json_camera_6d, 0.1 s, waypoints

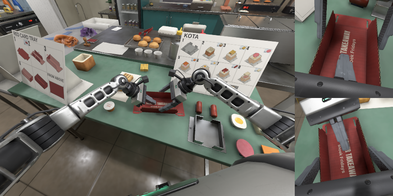R 72 10 543, -67 45 59, 7 -75 65, 110. L 32 22 570, 73 42 54, -5 82 -57, 0. Base. Head -15 49. Camera 463, 0 -65 -76
{"right": {"position": [0.072, 0.010, 0.543], "rotation": [-0.741, -0.477, -0.472, 0.068, -0.754, 0.654], "gripper": 0.110}, "left": {"position": [0.032, 0.022, 0.570], "rotation": [0.681, -0.388, -0.621, -0.053, 0.820, -0.570], "gripper": 0.000}, "base": [0.000, 0.000, 0.000], "head": [-0.255, 0.860]}

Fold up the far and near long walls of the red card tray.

{"right": {"position": [0.072, 0.017, 0.553], "rotation": [-0.743, -0.470, -0.477, 0.069, -0.762, 0.644], "gripper": 0.110}, "left": {"position": [0.030, 0.024, 0.568], "rotation": [0.705, -0.387, -0.593, -0.049, 0.809, -0.586], "gripper": 0.000}, "base": [0.000, 0.000, 0.000], "head": [-0.238, 0.853]}
